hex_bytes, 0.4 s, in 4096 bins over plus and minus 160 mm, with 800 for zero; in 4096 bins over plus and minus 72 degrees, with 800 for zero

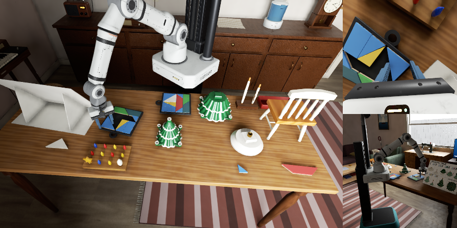R -325 744 663, 0 100 0, -87 0 -49, 54. Base. Camera 774, 1 71 71, 100 -2 0

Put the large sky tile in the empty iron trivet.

7FF80F8058058017FE5D7800800800
